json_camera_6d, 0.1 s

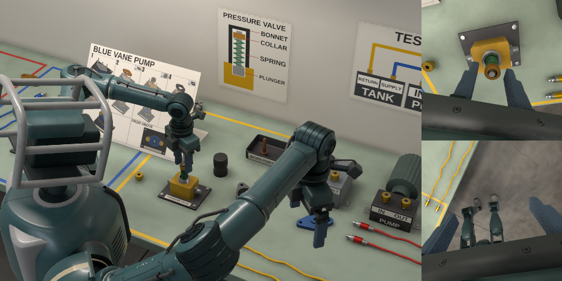R 196 165 1351, 1 79 61, 29 58 -76, 110. L -80 70 1944, 1 79 61, 62 47 -63, 40. Base. Camera 1363, -1 -79 -61
{"right": {"position": [0.196, 0.165, 1.351], "rotation": [0.957, -0.189, 0.222, 0.291, 0.584, -0.758], "gripper": 0.110}, "left": {"position": [-0.080, 0.070, 1.944], "rotation": [0.787, -0.386, 0.481, 0.616, 0.475, -0.628], "gripper": 0.040}, "base": [0.000, 0.000, 0.000]}

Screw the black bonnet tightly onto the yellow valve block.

{"right": {"position": [0.196, 0.165, 1.351], "rotation": [0.957, -0.189, 0.222, 0.291, 0.584, -0.758], "gripper": 0.110}, "left": {"position": [-0.075, 0.055, 1.938], "rotation": [0.788, -0.385, 0.481, 0.616, 0.474, -0.629], "gripper": 0.068}, "base": [0.000, 0.000, 0.000]}
